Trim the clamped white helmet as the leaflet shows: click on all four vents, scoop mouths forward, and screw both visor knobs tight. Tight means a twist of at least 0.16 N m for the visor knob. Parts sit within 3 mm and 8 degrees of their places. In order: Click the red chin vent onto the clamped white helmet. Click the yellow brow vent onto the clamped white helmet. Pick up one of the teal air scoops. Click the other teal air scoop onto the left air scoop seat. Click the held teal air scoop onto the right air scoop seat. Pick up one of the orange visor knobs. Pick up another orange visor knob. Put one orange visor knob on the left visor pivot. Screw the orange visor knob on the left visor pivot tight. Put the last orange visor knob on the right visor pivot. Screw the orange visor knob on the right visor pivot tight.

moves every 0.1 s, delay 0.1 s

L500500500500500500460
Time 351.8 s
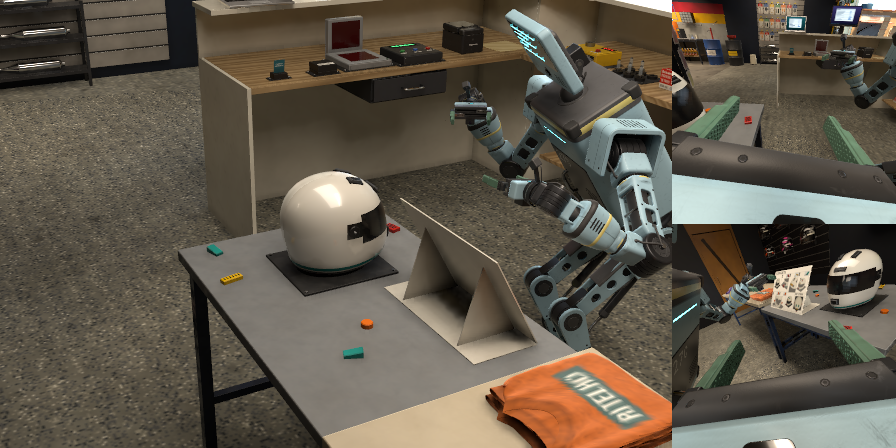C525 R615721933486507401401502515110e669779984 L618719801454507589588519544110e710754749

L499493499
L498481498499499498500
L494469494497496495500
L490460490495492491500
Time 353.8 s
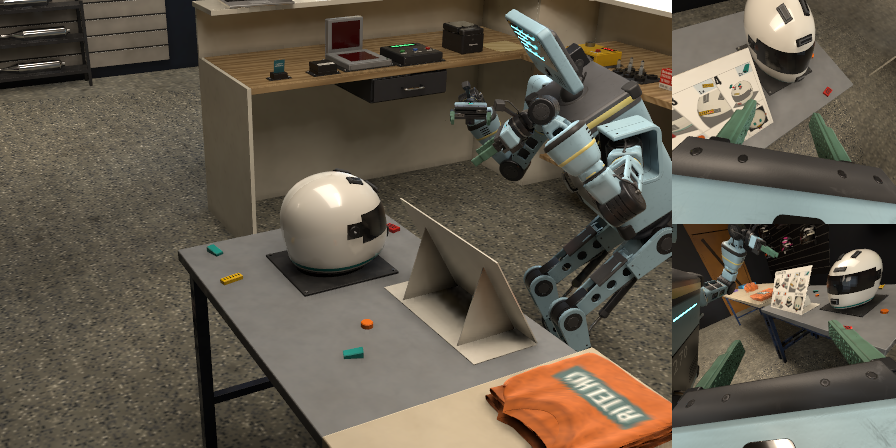C525 R615721933486507401401502515110e669779984 L594695774430569521528499596070e682712740

hold
L500500500500500500500
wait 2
B501498501
B502496502
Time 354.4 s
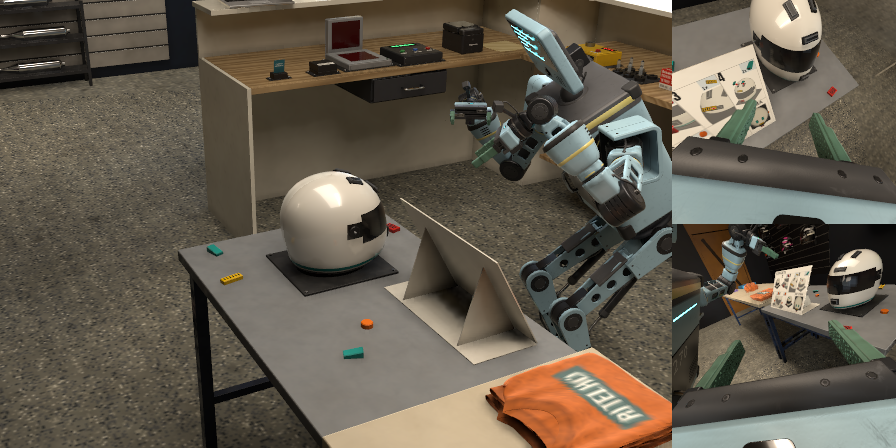C525 R615721933486507401401502515110e669779984 L594695773431570519526500597070e681712740

B502494503
B503492505
B504489506
B505487507
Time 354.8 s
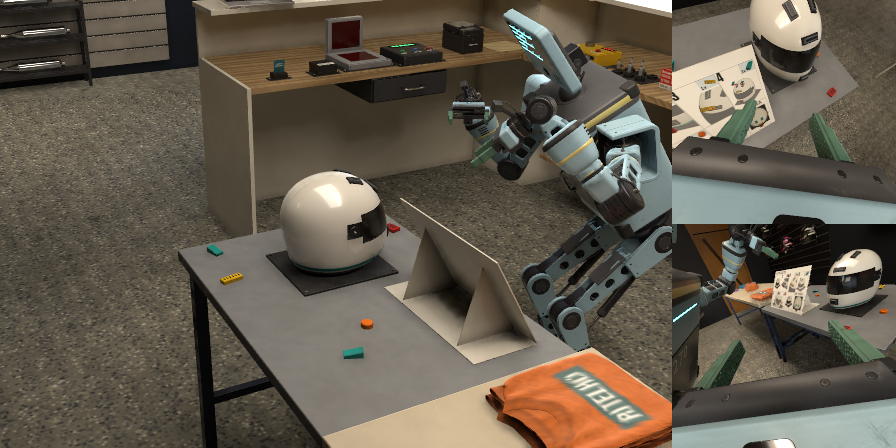C525 R613721934487507401401502514110e667779986 L594695774430569518525500597070e682712742

B505485508
B506484509
B507482510
B508480511
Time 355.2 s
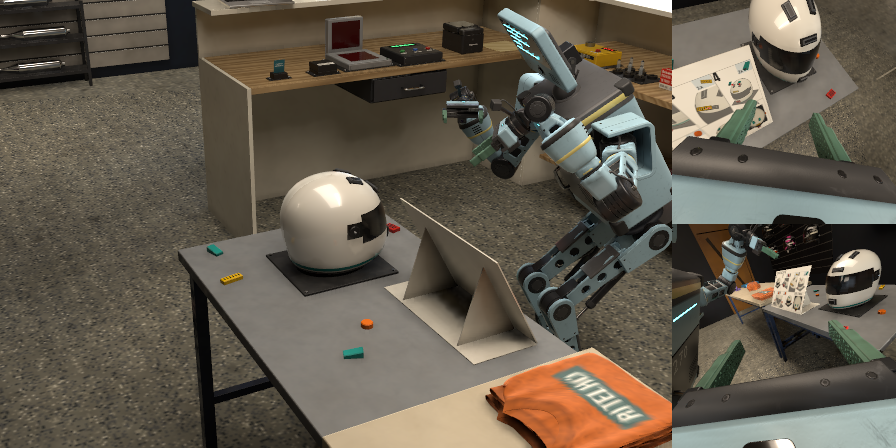C525 R609721937489507401401502511110e661779991 L593695777430569516523500597070e682712747

B509477513
B509476514
B510474514
B511473515
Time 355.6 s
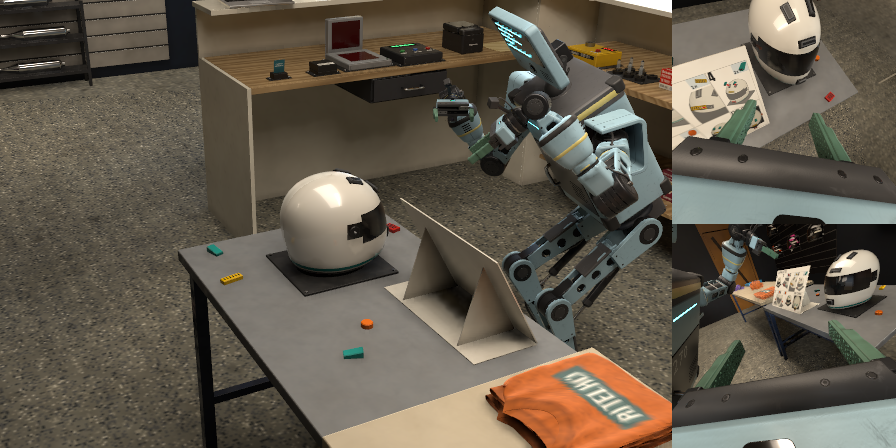C525 R601721942493507401400502507110e651779997 L592695782429569514519500598070e681712755

B511471516
B512470517
B513468517
B513467518
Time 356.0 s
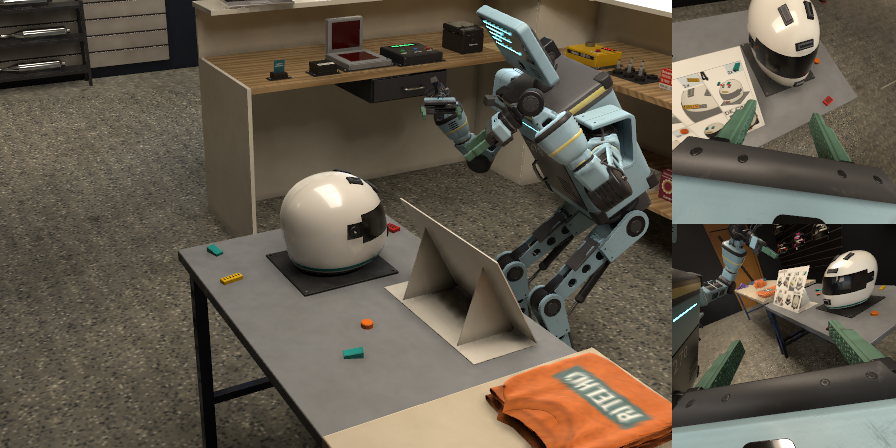C525 R591721948498507400400502503110e639779999 L590695787429569510514500599070e681712764

B513466519
B514465520
B514464520
B514463520
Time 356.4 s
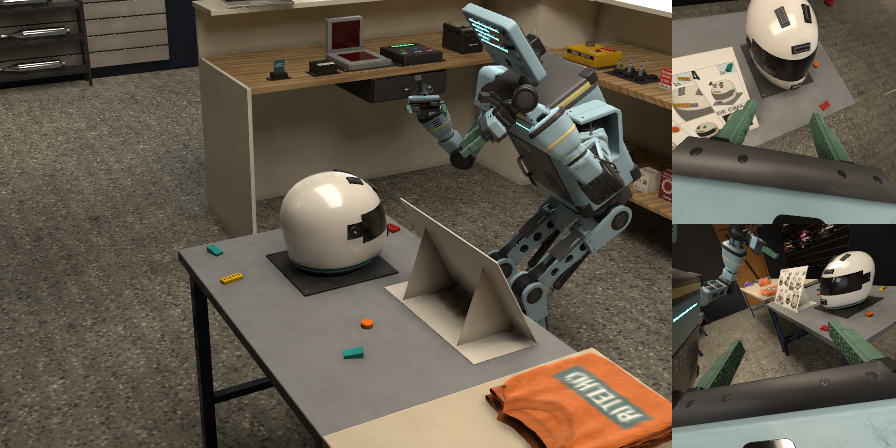C525 R579721954503508400400502497110e623779999 L587695794428569506508500600070e679712776

B515462521
B515462522
B516461522
B516461521
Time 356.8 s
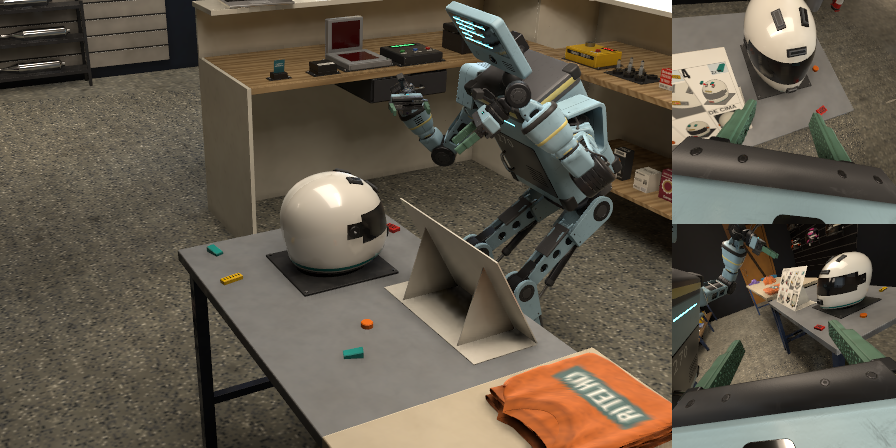C525 R565721960510507401400502490110e605779999 L584695801428569501502500600070e677712789

B516460522
B515461522
B515461522
B516460522
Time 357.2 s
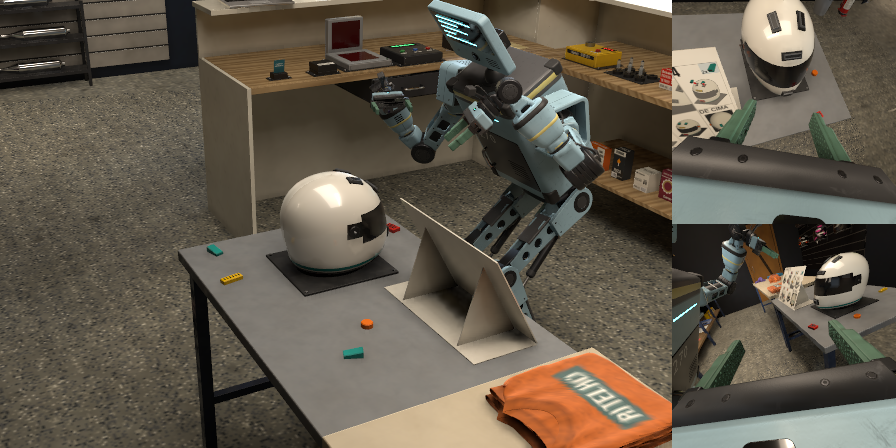C525 R550721966517507402401502484110e586779999 L580695808428569497495500600070e673712802

B516460522
B515461522
B515462521
B515462521
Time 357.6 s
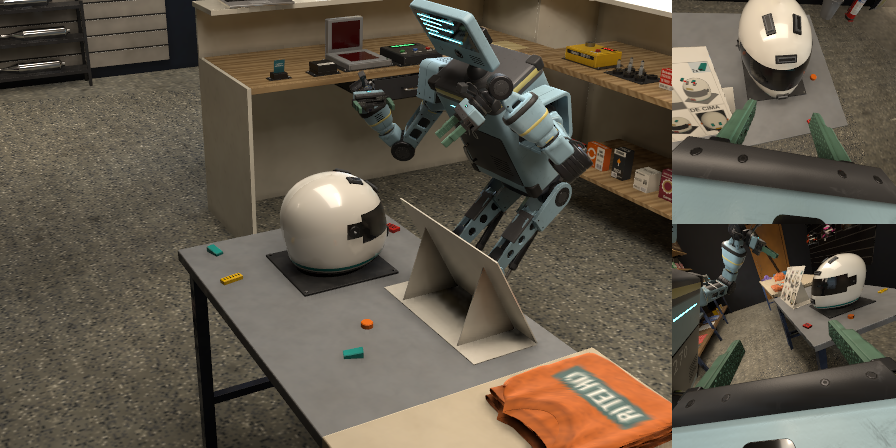C525 R535721970523507403403502477110e566779999 L575695814429570492488500599070e669712815

B515462521
B515463521
B514464520
B514465519
